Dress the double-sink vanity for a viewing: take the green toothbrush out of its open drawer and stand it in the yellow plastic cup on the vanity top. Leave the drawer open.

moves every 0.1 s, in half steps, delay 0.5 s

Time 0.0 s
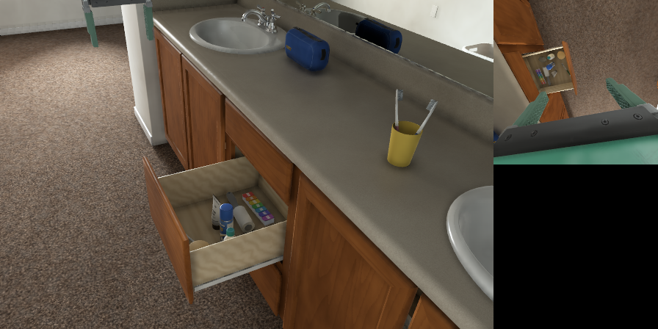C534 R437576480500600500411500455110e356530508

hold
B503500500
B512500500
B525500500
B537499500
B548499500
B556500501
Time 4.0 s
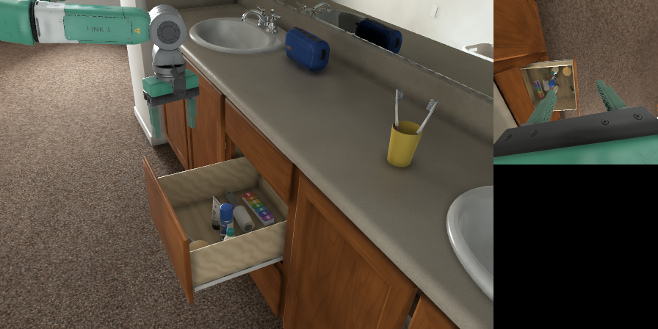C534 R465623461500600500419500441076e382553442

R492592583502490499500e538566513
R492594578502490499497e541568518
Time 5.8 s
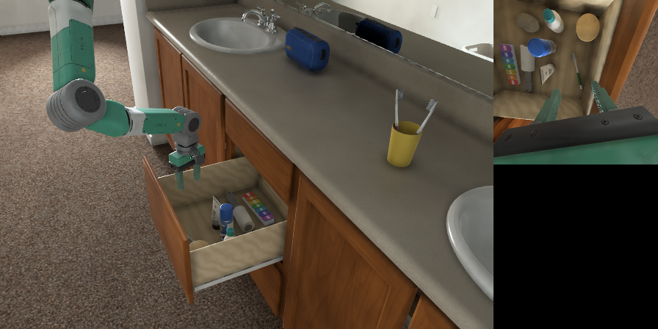C534 R460714524499600500433499426058e410612469

R502604499e516540576
R502586499e516532572
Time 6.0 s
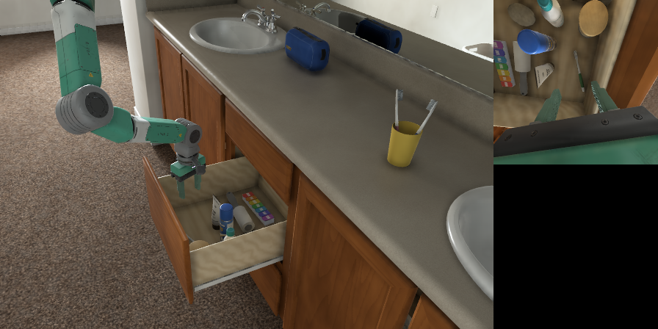C534 R460726526499600500433499426058e412617475

R499568498e514526561
R500550500e513516550
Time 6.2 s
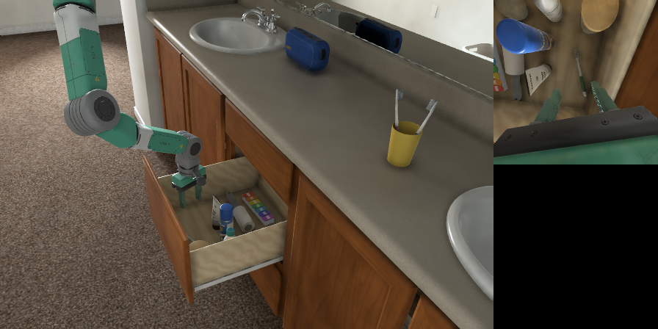C534 R460735526499600500433499426058e413622482

R499528498
hold
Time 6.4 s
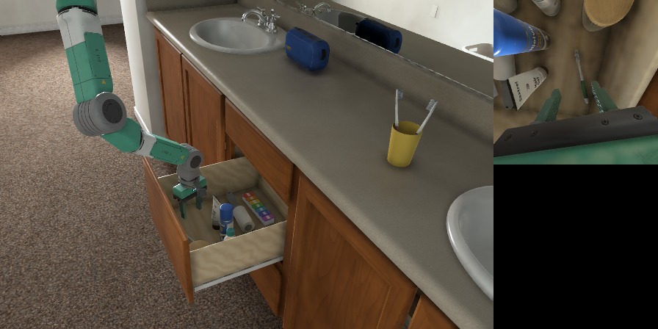C534 R460747527499600500433499425058e415626490

hold
hold
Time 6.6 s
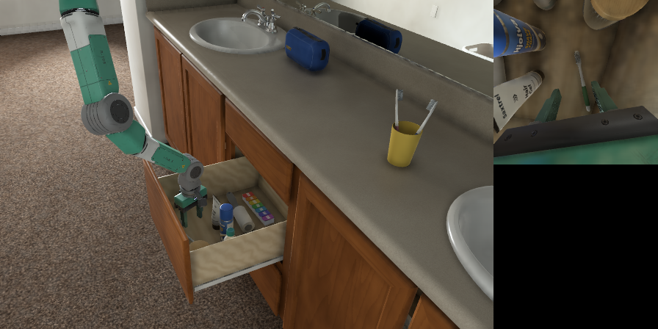C534 R460755527499600500433500425058e417629496

hold
R500502500
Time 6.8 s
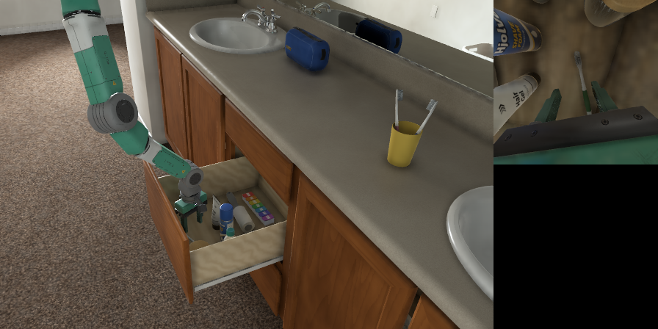C534 R460759526499600500433500425058e418630500

R500512500e499512498
R500520500e499520498
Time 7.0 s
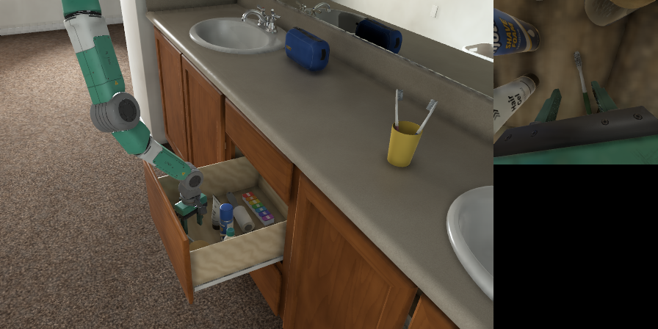C534 R460760526500600500433500425058e418630500

R500518500e498520497
R502506499e499508498
hold
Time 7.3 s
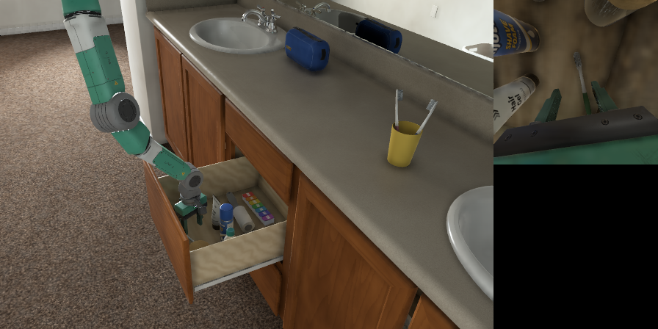C534 R460760526500600500433500425058e418630500

hold
hold
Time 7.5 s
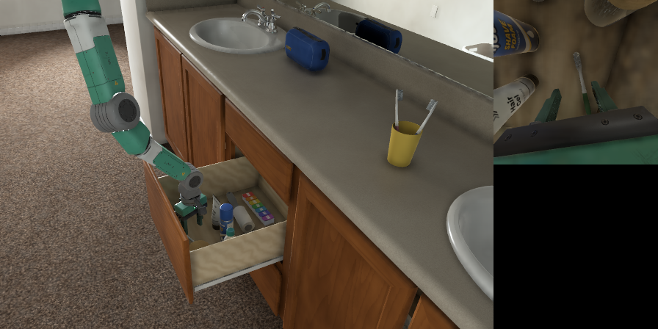C534 R460762526500600500433500425058e418632500

R502518503502496499500
R503534505501494497500
